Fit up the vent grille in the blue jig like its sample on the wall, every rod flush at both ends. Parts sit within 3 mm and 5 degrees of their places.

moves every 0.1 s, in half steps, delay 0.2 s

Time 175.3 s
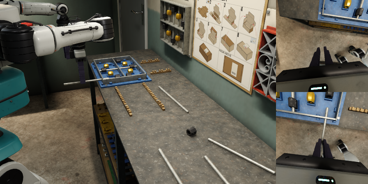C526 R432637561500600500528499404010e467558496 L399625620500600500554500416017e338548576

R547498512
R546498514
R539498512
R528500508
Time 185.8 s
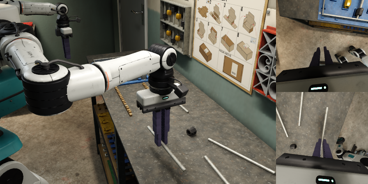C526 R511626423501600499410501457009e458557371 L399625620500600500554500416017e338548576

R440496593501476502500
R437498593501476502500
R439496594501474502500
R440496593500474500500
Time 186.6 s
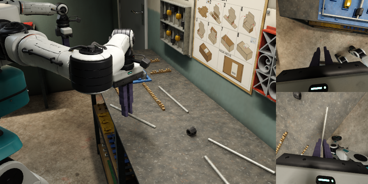C526 R485625464500600499433500426009e480554392 L399625620500600500554500416017e338548576

R439500592500476500500
R440500593501476502500e541486613 Le500502500
R440498593503474500500
R440498593503474500500
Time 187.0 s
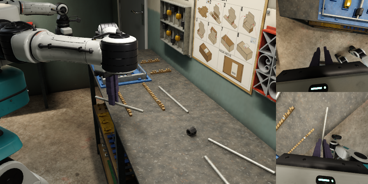C526 R471624484500600499448499415009e492552416 L399625620500600500554500416017e338548576

R440500593501474502500
R440500593501474502500
R440500593502474499500e487492624
R439500594502476499500e479492618 L500500500
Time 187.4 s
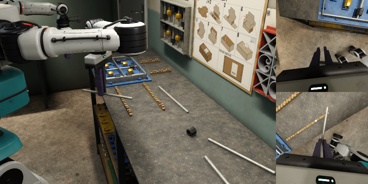C526 R458624505500600499466499406009e494550443 L399625620500600500554500416017e338548576

R439502594501476502500e471494608
R439504592501474502500e463500602
R442502592502474499500
R440502593502474499500
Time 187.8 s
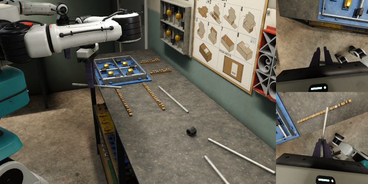C526 R445625525500600499484499401009e488549468 L399625620500600500554500416017e338548576

R440502593503474500500
R440504593503474500500
R440504593503476500500
R440502593503476500500
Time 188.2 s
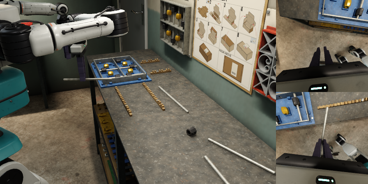C526 R431626545500600499504499400009e475551489 L399625620500600500554500416017e338549576

R443506590503474500500
R451524581502478499500
R462542566502484499500
R480552538503490500500
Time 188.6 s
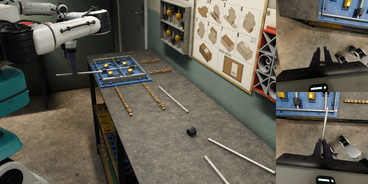C526 R418627565500600499523499403009e456554504 L399625620500600500554500416017e338549576

R496548511
R504528499
R504508499
hold
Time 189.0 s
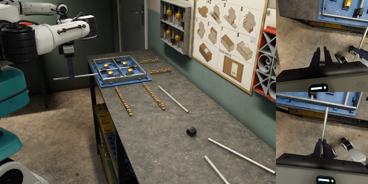C526 R414638572500600500529500404009e450559507 L399625620500600500554500416017e338549576

hold
R508498501499500498505
R515496503
R518496506
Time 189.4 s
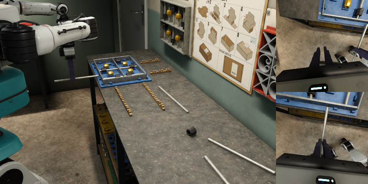C526 R415638572500600500529500404009e450559507 L399625620500600500554500416017e338549576

R518498506
hold
R503500500
hold
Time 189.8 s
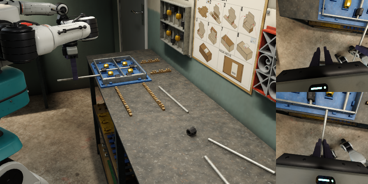C526 R418637573500600499529499404010e451559507 L399625620500600500554500416017e338549576

hold
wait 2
R518500506
R537500513
R547498515
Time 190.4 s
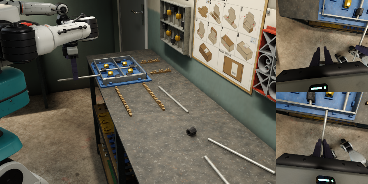C526 R419638573501600500529499404010e451559506 L399625620500600500554500416017e338549576

R549498514
R549498514
R549500514
R549500514
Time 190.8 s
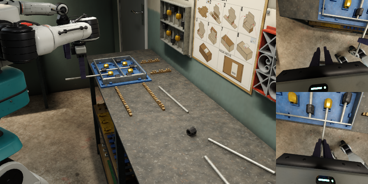C526 R430637576500600499529499404010e452559506 L399625620500600500554500416017e338549576

R546498514
R536498511
R526498509
R522500507
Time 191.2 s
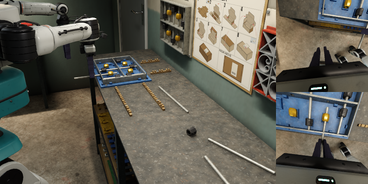C526 R440637579500600499529499404010e452560506 L399625620500600500554500416017e338549576

R521500506
R514498504
R504498502
hold
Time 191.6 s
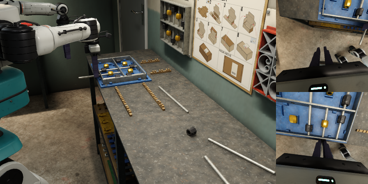C526 R444637580500600499529499404010e451560507 L399625620500600500554500416017e338549576

hold
hold
R500500500500500500510
hold
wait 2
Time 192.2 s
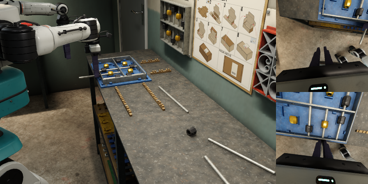C526 R444637581500600500529499404010e450560507 L399625620500600500554500416017e338549576

R496498498500500500481
R482486494
R463474490
R433478480
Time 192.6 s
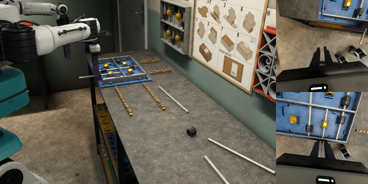C526 R443637580500600500529499404020e451559506 L399625620500600500554500416017e338549576

R410492472
R403500470
R411504473
R449518486
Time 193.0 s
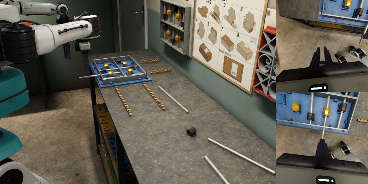C526 R427633576501600500529500404000e453557506 L399625620500600500554500416017e338549576

R490528498
R526522506
R544508512
R557500517
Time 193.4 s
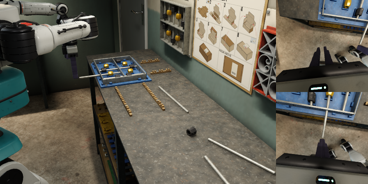C526 R419637573501600500529499404000e451559506 L399625620500600500554500416017e338549576

R561500519
R562500518
R558500516
R546500514
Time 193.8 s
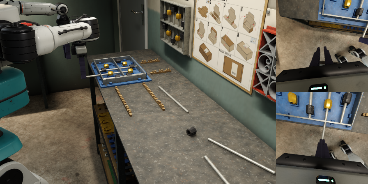C526 R431638577500600499529499404000e452560506 L399625620500600500554500416017e338549576

R530500511
R523500509
R524500506
R524500506
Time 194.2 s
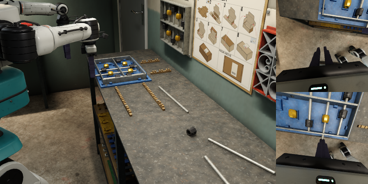C526 R440638579500600499529499404000e451560506 L399625620500600500554500416017e338549576

R521500506
R511500504
R504500502
hold
